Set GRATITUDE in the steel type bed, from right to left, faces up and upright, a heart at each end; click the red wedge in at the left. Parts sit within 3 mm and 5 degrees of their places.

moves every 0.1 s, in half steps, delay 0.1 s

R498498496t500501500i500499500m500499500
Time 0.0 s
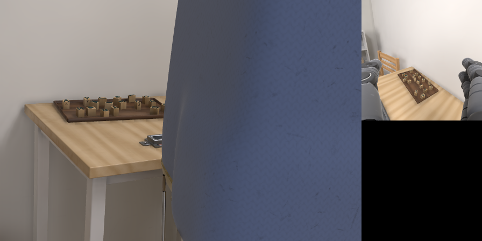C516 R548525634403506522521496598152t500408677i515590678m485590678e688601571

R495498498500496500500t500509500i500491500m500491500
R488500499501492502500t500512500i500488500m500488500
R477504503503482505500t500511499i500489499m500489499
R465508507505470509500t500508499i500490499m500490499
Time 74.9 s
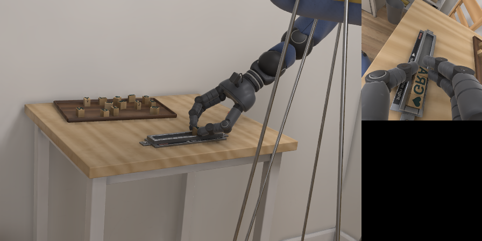C516 R520602600429562466437466570012t500482676i515511676m485522678e649468660

Rt500497500i500503500m500502500
Rt500496500i500504500m500503499
Rt500494500i500506500m500504499
R501500497t500492500i500509501
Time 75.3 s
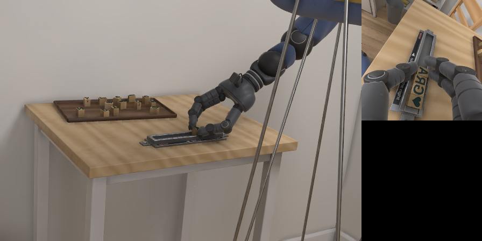C516 R519602600429562466437467570016t500481676i515514676m485525678e648469660

Rt500492501i500508501m500501500
R501496497t500494501i500506501m500498500
R499482498t500498501i500504501m500497500
R494468501502500499500t500501500
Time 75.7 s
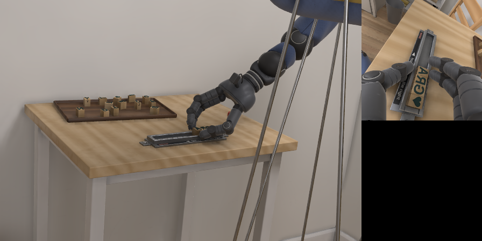C516 R520602600429562466437466570029t500472677i515522677m485526678e648469660

R477452512509498495500t500502500
R453446527519498490500t500502500
R429458545534496482500
R411474554546494475500
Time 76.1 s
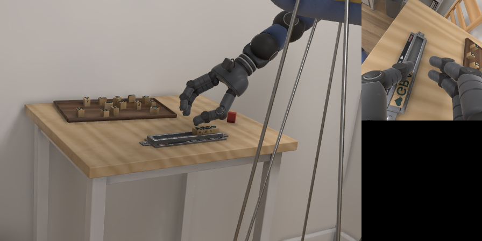C516 R513593605433569472435463566028t500474677i515524678m485524678e648464661

R404484558553494472500e399522522
R402488559554494469500
R402490559551492468500
R408490556548492467500
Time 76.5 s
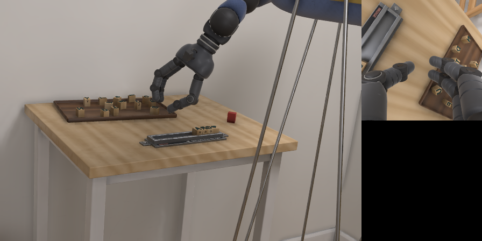C516 R493591619450587498424457549027t500474677i515524678m485524678e629468666

R412490552547494468500
R415490548545494469500e319522492
R420494545542494468500e319516484
R420498545540494469500e317516468
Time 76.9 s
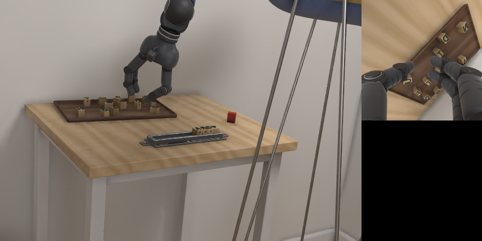C516 R476590631469592523413463532027t500474677i515524678m485524678e596475667

R424504541538494469500e323512458
R426508540534496470500e323492454
R429514538530498475500e331472452
R446514531520498482500e375466462
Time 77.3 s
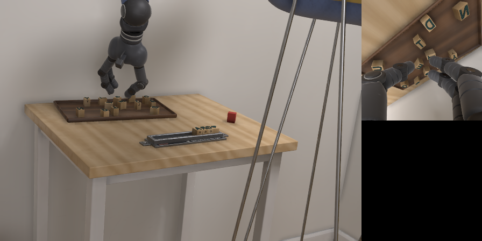C516 R460592642487589544405476520027t500474677i515524678m485524678e560475661

R467512520511500492500e433480477
R489506508
R498500501502500499500
hold
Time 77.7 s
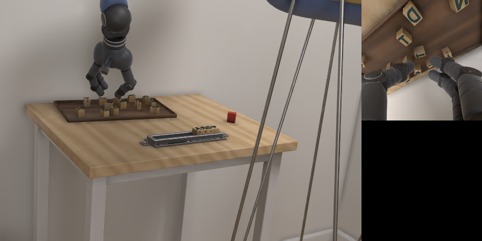C516 R454595646492586550404481519027t500474677i515524678m485524678e543471656

hold
R498506496
R498514496
R501524497
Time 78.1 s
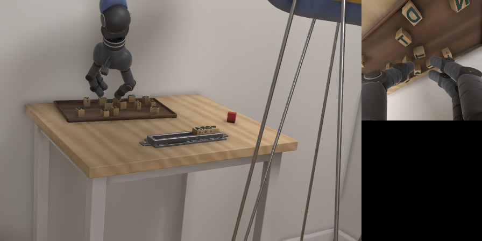C516 R454596646493586550404481518027t500474677i515524678m485524678e542471656

R501528497
R503526496
R501518497
R501506497
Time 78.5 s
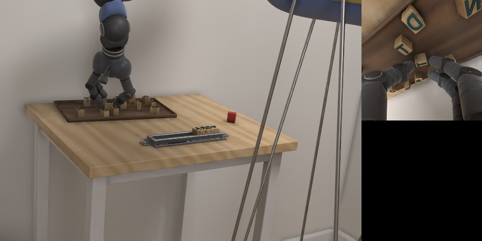C516 R454602646493586550404481518027t500474677i515524678m485524678e542475654

hold
hold
hold
Rt500506500i500495500m500495500
hold
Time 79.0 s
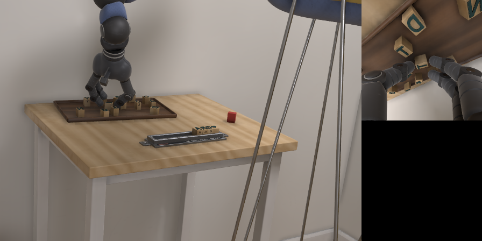C516 R454603646492586550404481518027t500474677i515524678m485524678e542475654

Rt500506500
Rt500502500i500499500m500495500
Rt500500499m500495500
Rt500504498i500497499m500499499
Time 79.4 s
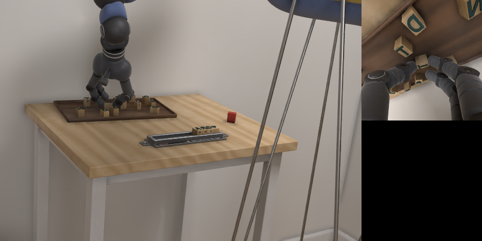C516 R454602646492586550404481518018t500479677i515521678m485518678e542475654

Rt500507498i500495499m500499499
Rt500509497i500493497m500498498
R501490497
R501476497t500506498i500491497
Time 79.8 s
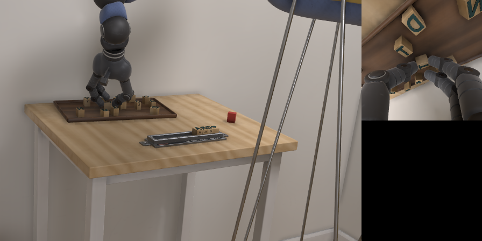C516 R454602646492586550404481518014t500482676i515521678m485515676e542475654

R509458491500496500500
R524440481500486500500m500499500e529464528
R545442469500468500500e558458541
R561464458500448500500e594462552
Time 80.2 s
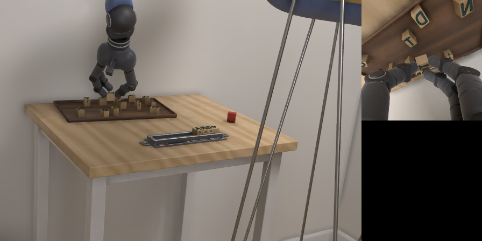C516 R457593644488586549403481511013t500482676i515521678m485514676e545471657

R569484454500438500500e608458553
R567492455499438498500e607456547
R561496456499440498500e609460542
R559500457498440501500e615466534
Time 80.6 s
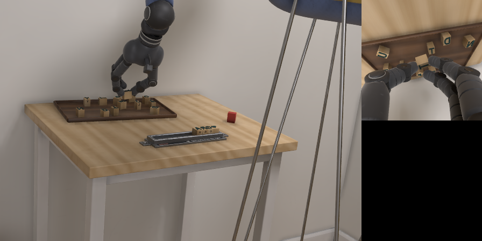C516 R470590634469586540407482468013t500482676i515521678m485514676e564462667

R559500457498442501500e615470529
R558498460498442501500e612474522
R561498456496440502500e609474517
R562498455496436502500
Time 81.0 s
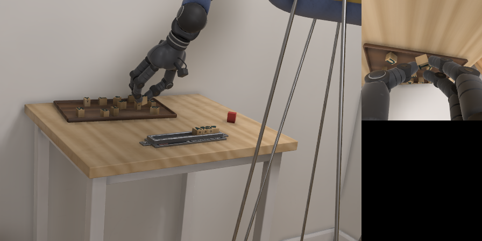C516 R481590625456587524428482433013t500482676i515521678m485514676e586455672

R568498453498430501500
R573500450498426501500
R575502446498422501500
R576506443496422502500e588496496
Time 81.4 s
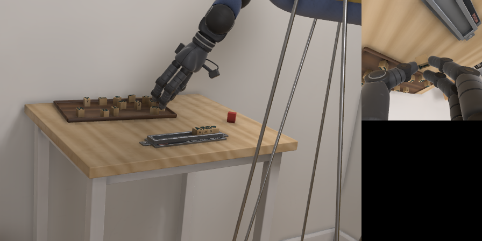C516 R496590614450587499470482406013t500482676i515521678m485514676e606451674

R572510448498428501500e570508492
R567514455497440499500e543502495
R553516463497458499500e520498499
R536516474498478501500
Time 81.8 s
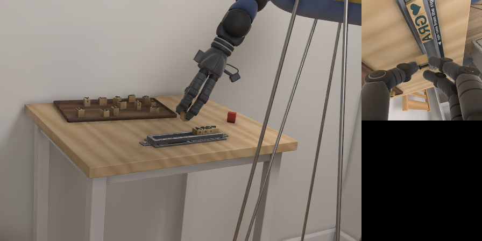C516 R510593603456586476517481403013t500482676i515521678m485514676e619451672

R522512482500490500500
R510506490
hold
hold
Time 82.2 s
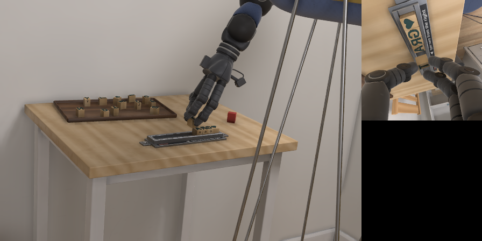C516 R514595600458586473523481405013t500482676i515521678m485514676e620451672

hold
R501506497497500499500
R501514497495498498500
R502520499496498500500
R502520499498500501500
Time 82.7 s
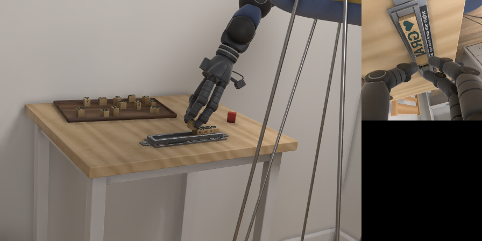C516 R514597600458586470524479405013t500482676i515521678m485514676e619452672

R504516500
R504510500
R504506498
R501504497
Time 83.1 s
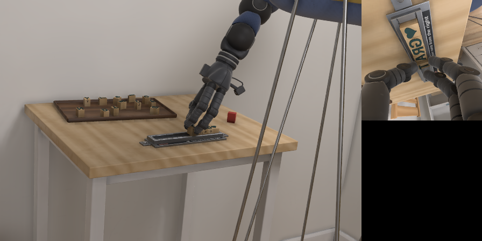C516 R514601600458585470524478405013t500482676i515521678m485514676e619454672

hold
hold
Rt500504499m500501501
hold
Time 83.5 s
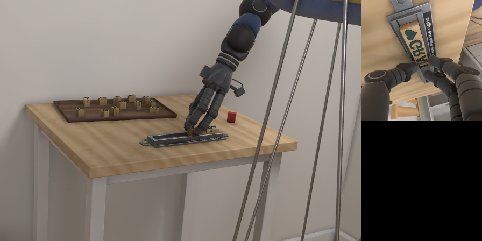C516 R514602600458586470524478405013t500482676i515521678m485514676e619455672

Rt500503499i500493498
Rt500502499i500498499m500499499
Rt500500499i500501500m500500499
Rt500498499i500503500m500502499
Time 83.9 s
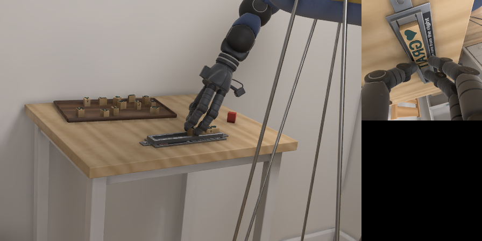C516 R514602600458586470524478405014t500481677i515521678m485515677e619455672

Rt500497500i500504500m500504500
Rt500496500i500504500m500504500
Rt500496500i500502500m500504501
Rt500497500i500499500m500505501
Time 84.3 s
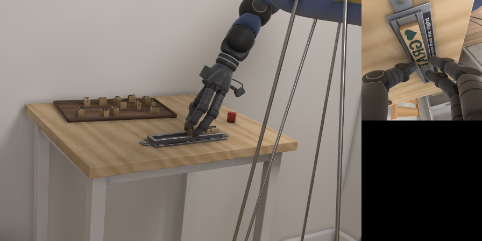C516 R514602600458586470524478405021t500478676i515525678m485517676e619455672

R501496497m500505502
R501486497
R498472501m500503501
R487456518500506496500e509472504
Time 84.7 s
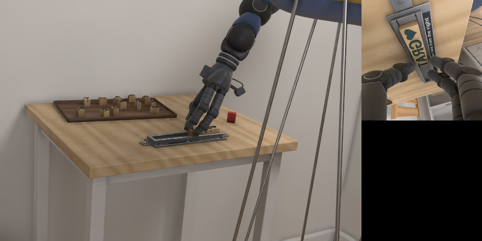C516 R514601600458586470524478405026t500475676i515524678m485522678e619454672

R472448537500516491500e503468505
R455460560499530485500e485474506
R444480578499544480500e465482507
R437492586499552478500e449490507
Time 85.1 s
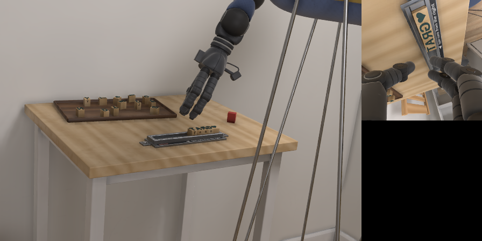C516 R509592609460588474511476403026t500475676i515524678m485524678e619449673

R438496588501554477500e445492507
R438496588501556481500e438494503
R440498587502556483500
R440496587505556484500
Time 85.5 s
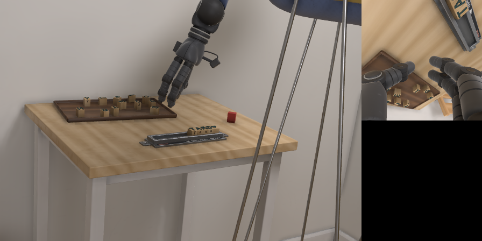C516 R497592628466593487469476408026t500475676i515524678m485524678e608447674

R440496587506558486500
R440498587505558488500
R440498587507558492500e426506494
R442500586510558493500
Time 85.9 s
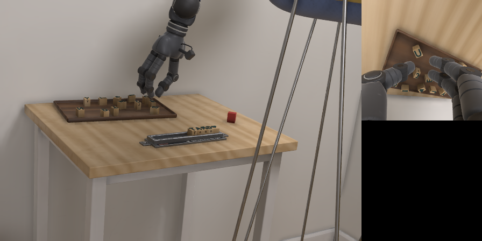C516 R484592648473596501432482429026t500475676i515524678m485524678e595448674

R444502582509556495500
R449506575508546498500
R457508564508534498500e443518487
R469510544506520499500e456512490
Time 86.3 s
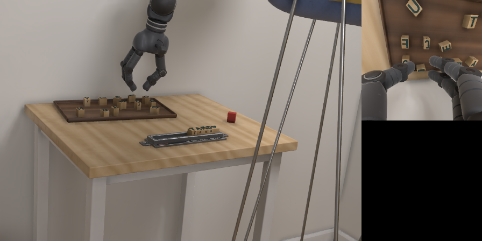C516 R473593667480597514409487460026t500475676i515524678m485524678e581450673

R480506526e471508493
R492504511
hold
hold
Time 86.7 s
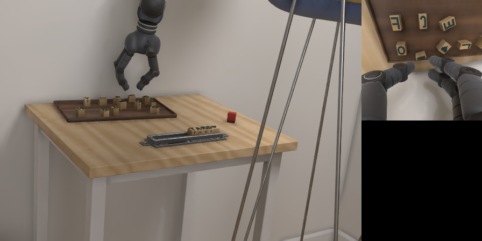C516 R468595675482597518406488468026t500475676i515524678m485524678e574451671

R501496497
hold
R499504498500502500500
R497512499
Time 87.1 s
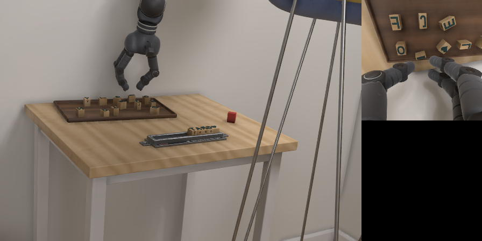C516 R468595675482597518406488468026t500475676i515524678m485524678e574451671

R497520499
R499524498501502502500
R502524499
R502518499
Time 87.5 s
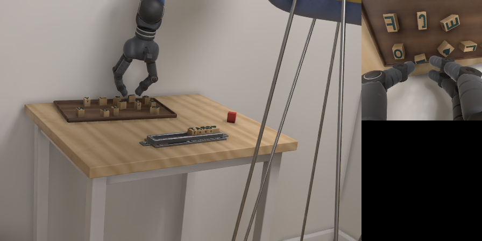C516 R467600675482597519405488470026t500475676i515524678m485524678e573454671

R501506497
hold
hold
Rt500504500i500495500m500495500
hold
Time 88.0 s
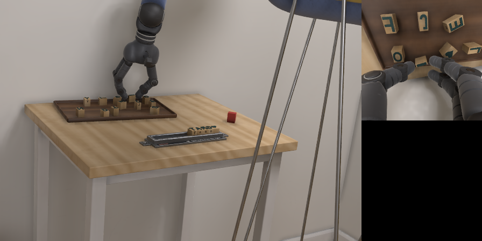C516 R468602675482596519405488470026t500475676i515524678m485524678e573456670

Ri500495500
Rt500504500i500495500m500495500
Rt500499500i500499500m500499500
Rt500503499i500497499m500499499
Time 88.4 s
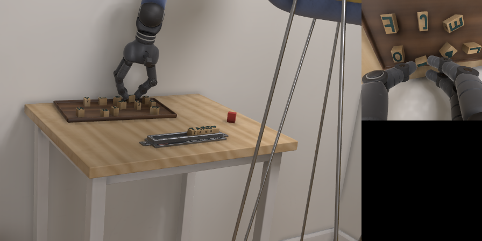C516 R468602675482596519405488470018t500479676i515520679m485519678e573456670

Rt500505498i500495498m500497499
Rt500508497i500494497m500496498
R501490497
R501478497i500493497m500497499
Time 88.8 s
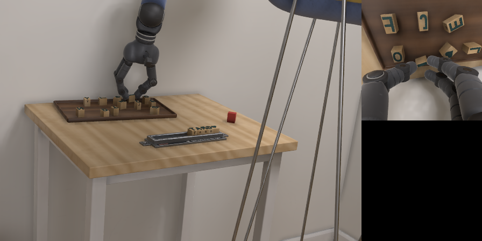C516 R468602675482596519405488470015t500480676i515520678m485516677e573456670

R506458490500496500500i500492498
R515440474502492499500t500505499e519468510
R528442451500480500500e532464513
R544460425499462498500
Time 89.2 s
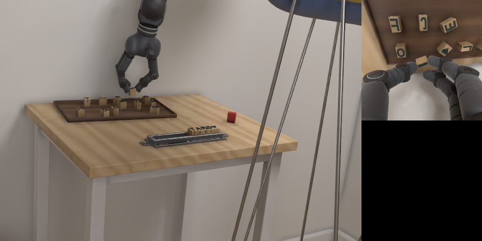C516 R469595673481596519406488467013t500481675i515520678m485513676e576451672

R556482409499448498500
R555492403500444500500
R555498403498442501500t500506498i500491497e544492506
R556498402497442499500e537490505
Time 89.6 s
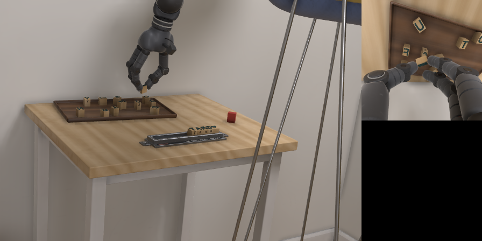C516 R479589655476596512423489438013t500481676i515520678m485513676e587447674

R556498402497442499500e533496503
R558500401497442499500e530500502
R556498402498442501500e525500500
R556498402500442500500
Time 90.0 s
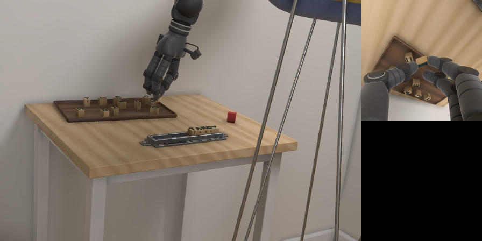C516 R490589634474597500456488411013t500481676i515520678m485513676e594445674

R555500403497444499500
R556506402497444499500
R553510408497450499500e497508499
R545514419500460500500
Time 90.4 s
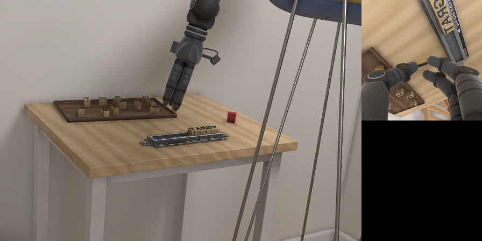C516 R502590612476597490497488401013t500481676i515520678m485513676e596447674

R533516439500474500500
R525516457499486498500
R515510476
R506504490
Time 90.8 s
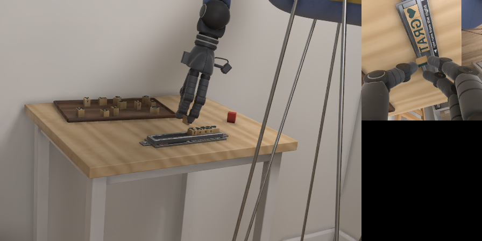C516 R509594599479597485518489402013t500481676i515520678m485513676e594450674

hold
hold
hold
R500502496501500497500
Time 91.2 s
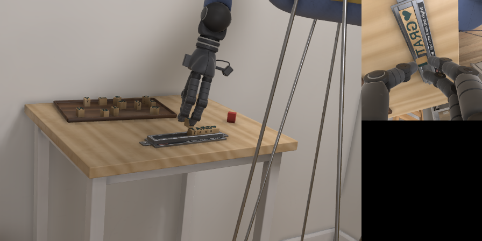C516 R510595598479597484518488402013t500481676i515520678m485513676e593450674

R499506494502502495500
R499514494502502492500
R500518496504502491500
R500518496505500493500
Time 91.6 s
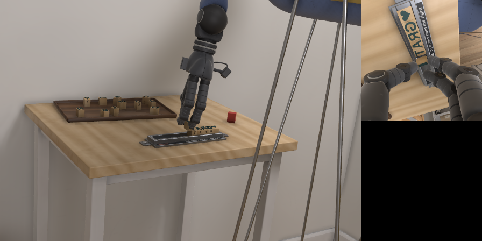C516 R509598597483598486516488402013t500481676i515520678m485513676e589451673

R501516497503500496500e480504497
R504512498
R504506498
R504504498
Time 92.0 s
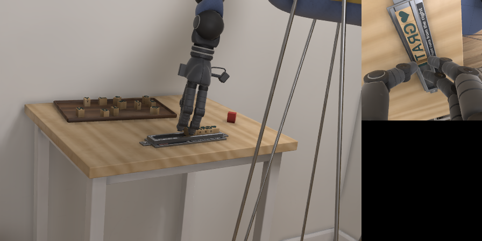C516 R510601597486598487516489402013t500481676i515520678m485513676e584453672

R502504499
hold
hold
hold
hold
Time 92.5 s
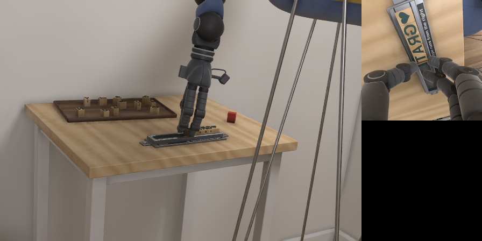C516 R510602597486598487516489402013t500481676i515520678m485513676e584454672

hold
hold
R501500497
hold
hold
R501498497
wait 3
Rt500503499i500494498
Rt500501500i500499500
Rt500499500i500501500m500501500
Rt500497500i500503500m500503500
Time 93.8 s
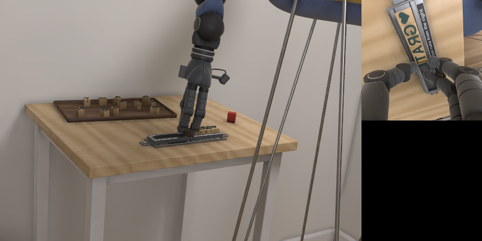C516 R510602597486598487516489402014t500480676i515521679m485513676e584454672

Rt500496500i500503500m500505500
R501498497i500503500
Rt500498500m500505501
Rt500498500m500505501
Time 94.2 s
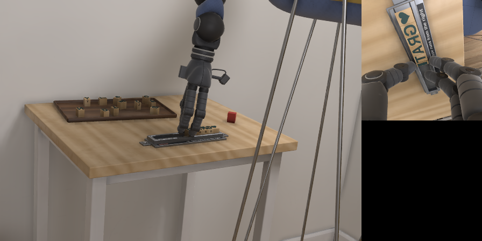C516 R510602597486598487516489402022t500476676i515524679m485517676e584454672

Ri500500499m500505501
Rm500504501
R501494497m500503501
R501484497m500502501
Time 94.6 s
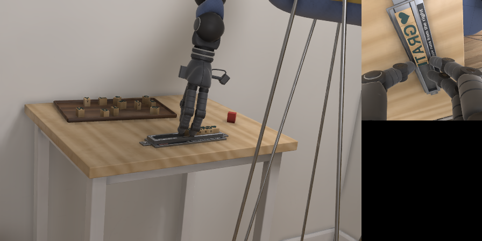C516 R510602597486598487516489402026t500475676i515524678m485522677e584454672

R495468503502498499500
R480454513504494498500
R458450527506486494500
R435464544510476488500e418458492
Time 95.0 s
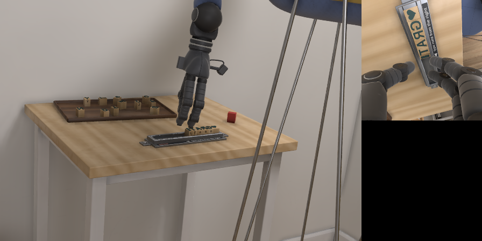C516 R507595600487598488519491402027t500475676i515524678m485524678e584450673

R416478559514466484500
R407490563516462480500
R405494564516462478500e367476463
R407496563514462479500e367474455
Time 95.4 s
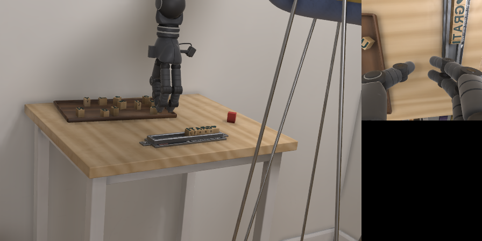C516 R490592613501600495542495409027t500475676i515524678m485524678e563443670

R407496563511462478500e378492450
R407498563511462478500e392518447
R416506559509466479500
R426512549507472483500
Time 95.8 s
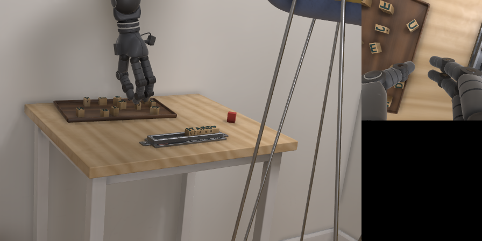C516 R471592627517598504564492424027t500475676i515524678m485524678e538441661

R441512538507480487500
R461510525505488493500
R480508513
hold
